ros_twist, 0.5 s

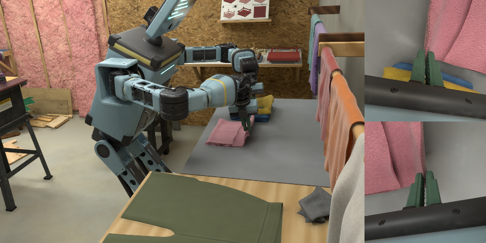R 548 -120 922, 12 22 -97, 99 6 13, 5. L 542 88 923, 14 -22 -97, -99 -5 -14, 4. Base. Camera 762 -1466 1512, -32 87 -38, 94 32 -7

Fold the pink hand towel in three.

right_twist: {linear: {x: -0.111, y: -0.005, z: 0.026}, angular: {x: 0.02, y: -0.21, z: 0.00}}
right_gripper: {position: 0.007}
left_twist: {linear: {x: -0.110, y: -0.005, z: 0.026}, angular: {x: 0.01, y: -0.22, z: -0.01}}
left_gripper: {position: 0.001}
cmd_vel: {linear: {x: 0.000, y: 0.000}, angular: {z: 0.000}}
